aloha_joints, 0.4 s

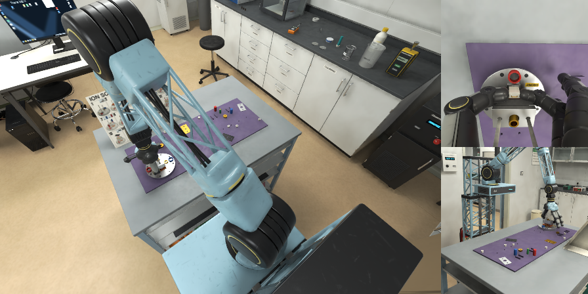R joints -15 44 -5 117 15 17 2, 638 118 46, 6 2 -100, 100 -7 6, 16, tips 0 -22 157, 30 94 176, 0 18 160, -30 96 176. Torso joints 630. Base. Camera 0 160 913, 49 -36 -80, -59 -81 0
[-0.270, 0.765, -0.089, 2.034, 0.254, 0.292, 0.039, 0.11, 0.000, -0.022, 0.157, 0.030, 0.094, 0.176, 0.000, 0.018, 0.160, -0.030, 0.096, 0.176, 0.630, 0.000, 0.000, 0.000]

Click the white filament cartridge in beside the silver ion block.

[-0.269, 0.767, -0.087, 2.033, 0.254, 0.291, 0.038, 0.21, 0.000, -0.030, 0.158, 0.030, 0.115, 0.165, 0.000, 0.026, 0.159, -0.030, 0.113, 0.166, 0.630, 0.000, 0.000, 0.000]
